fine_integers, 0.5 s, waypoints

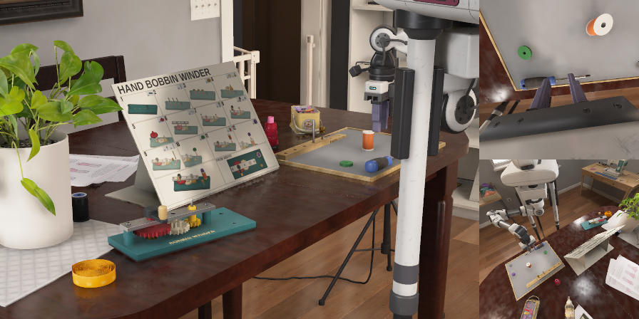R 593 -62 101, 0 1 -100, 59 -81 -1, 34. Base. Camera -1139 999 583, 90 -35 -27, -37 -93 -1
59345,-6234,10108,-29787,-9764,7,3424,0,0,0

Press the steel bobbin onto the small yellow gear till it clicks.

66596,-21793,8173,-31407,-178,-62,3424,-8,1,3
